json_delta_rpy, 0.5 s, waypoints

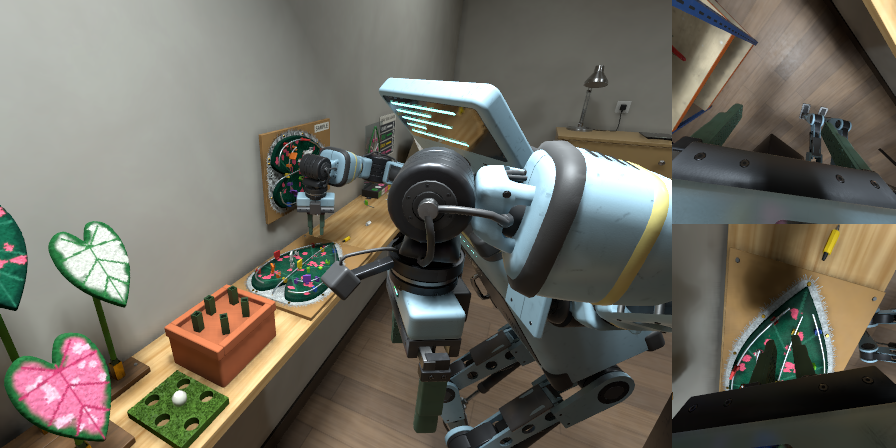R 523 -288 916, 1 -8 -100, -100 5 -1, 22. L 407 439 1081, 0 0 -100, 0 -100 0, 110. Base. Camera 502 732 1390, -4 -91 -41, -100 4 0

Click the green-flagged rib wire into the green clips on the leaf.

{"right": {"position": {"x": -102.3, "y": -174.0, "z": -0.4}, "rotation": {"roll": 0.1, "pitch": 0.3, "yaw": 10.9}}, "left": {"position": {"x": -0.1, "y": 0.0, "z": -0.3}, "rotation": {"roll": 0.1, "pitch": 0.0, "yaw": 0.0}}, "base": {"forward": 0.0, "left": 0.1, "turn_left": 0.0}}
